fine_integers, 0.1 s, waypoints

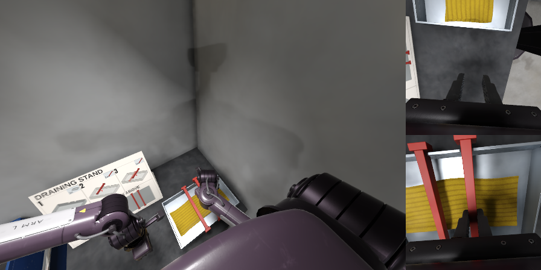R 345 -192 920, 0 0 -100, 6 -100 1, 14. L 298 106 981, 0 0 -100, -100 -6 0, 34. Base. Camera 125 -40 1644, 61 -35 -71, -50 -87 0
34536,-19167,91982,31349,1017,42,1358,29817,10622,98138,-22847,21543,59,3350,0,0,0

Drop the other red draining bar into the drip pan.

34429,-19025,91400,31410,1117,122,0,29748,10639,98129,-22827,21519,43,3350,-40,63,3
